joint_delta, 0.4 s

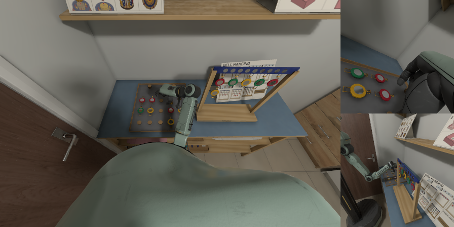R joints 36 20 107 55 -98 -51, 602 -139 933, 28 22 -93, 73 58 36, 45, tips 19 12 149, 19 100 150, 8 52 90, -14 48 80. Torso joints 583. Base. Camera 96 -23 1550, 51 -18 -84, -33 -94 0

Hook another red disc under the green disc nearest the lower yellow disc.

R387596326429504596501t500499500i500500500m500500500r500500499 B500500500
